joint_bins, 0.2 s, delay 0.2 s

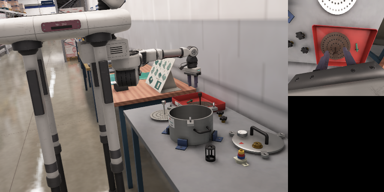R joints -71 94 94 72 85 87 -20, 752 361 175, 0 1 -100, -33 94 1, 44. Torso joints 686. Base. Camera -26 -1242 660, 25 92 -29, 95 -29 -9

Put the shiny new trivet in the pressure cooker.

101 129 125 163 129 127 120 102 129 128 128 128
